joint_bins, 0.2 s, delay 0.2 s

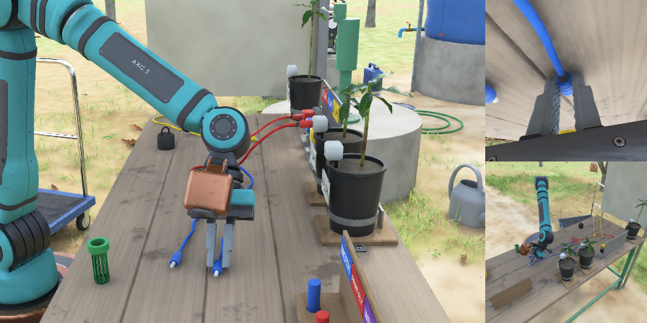R joints 29 7 111 -41 54 90, 589 -434 17, -7 -57 -82, 99 -12 0, 14. Camera 613 -1231 495, 2 94 -35, 100 -2 -1

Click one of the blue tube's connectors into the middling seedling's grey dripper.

130 118 130 138 107 103 0
